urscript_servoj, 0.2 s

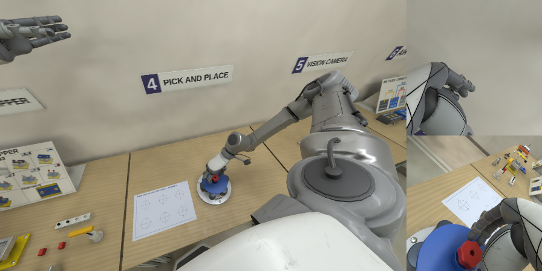R joints 64 78 -117 114 -40 14 81, 390 -262 116, 1 0 -100, 4 100 0, 46, tips 13 19 134, 26 82 136, 7 82 136, -11 43 71. L joints 58 47 -20 109 76 -37 99, 695 76 713, -6 -99 9, -100 6 1, 104, tips 9 10 133, 25 -112 135, 7 -113 135, -11 -113 131. Torso joints 900. Camera 127 -41 761, 61 -35 -71, -49 -87 0
servoj([1.1151, 1.3686, -2.0415, 1.9896, -0.7062, 0.2526, 1.4142]) # right
rq_move(141) # right
set_thumb([0.013, 0.019, 0.134]) # right
set_index([0.026, 0.082, 0.136]) # right
set_middle([0.007, 0.082, 0.136]) # right
set_ring([-0.011, 0.043, 0.071]) # right
servoj([1.0069, 0.8225, -0.3485, 1.9060, 1.3300, -0.6421, 1.7292]) # left
rq_move(0) # left
set_thumb([0.009, 0.010, 0.133]) # left
set_index([0.025, -0.112, 0.135]) # left
set_middle([0.007, -0.113, 0.135]) # left
set_ring([-0.011, -0.113, 0.131]) # left
set_torso([0.900])

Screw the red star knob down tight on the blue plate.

servoj([1.1820, 1.2680, -2.0168, 1.8549, -0.7791, 0.6189, 1.1917]) # right
set_thumb([0.014, 0.019, 0.134]) # right
set_index([0.026, 0.081, 0.136]) # right
set_ring([-0.011, 0.044, 0.071]) # right
servoj([1.0066, 0.8231, -0.3480, 1.9056, 1.3321, -0.6417, 1.7275]) # left
